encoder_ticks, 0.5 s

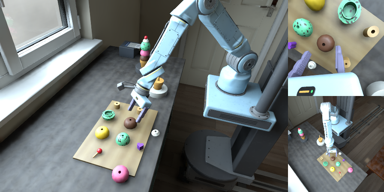R joints -31 43 13 105 -56 9 -135, 510 396 828, 34 33 -88, 70 -72 -1, 70. Torso joints 460. Camera 302 1021 1398, 19 -78 -60, -96 -28 6
1692,2533,2200,3244,1411,2150,507,70,460

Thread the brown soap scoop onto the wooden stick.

1652,2590,2151,3207,1405,2109,540,64,460
